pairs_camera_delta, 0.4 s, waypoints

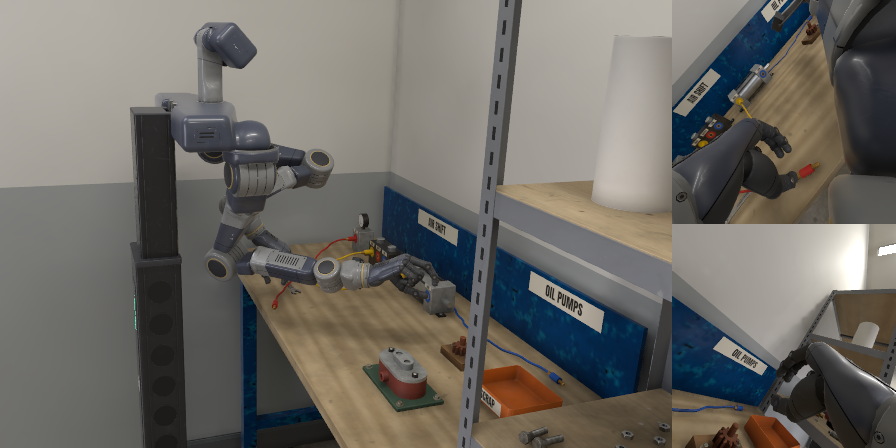R 215 148 1563, 82 57 -6, 51 -78 -36, 26, tips 15 27 124, 24 68 125, 7 68 125, -10 40 66, -21 39 60. L -166 152 1840, -3 96 28, -100 -3 -2, 27, tips 15 -26 124, 23 -68 125, 7 -68 125, -10 -40 66, -22 -39 59. Base. Camera 745, 3 -96 -28

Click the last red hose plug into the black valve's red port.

R: position x=+0 y=+0 z=+0 rotation rx=+0.0 ry=+0.0 rz=-0.1 grip=-1 thumb thumb_x=+0 thumb_y=+1 thumb_z=+0 middle middle_x=+0 middle_y=-1 middle_z=+0 ring ring_x=+0 ring_y=+0 ring_z=+0 little little_x=+0 little_y=+0 little_z=+0 | L: position x=-3 y=+46 z=+15 rotation rx=-0.1 ry=+0.1 rz=+0.0 grip=+1 thumb thumb_x=+0 thumb_y=+0 thumb_z=+0 index index_x=+0 index_y=+0 index_z=+0 middle middle_x=+0 middle_y=+0 middle_z=+0 ring ring_x=+0 ring_y=+0 ring_z=+0 little little_x=+0 little_y=+0 little_z=+0 | base forward=+0 left=+0 turn_left=+0.0
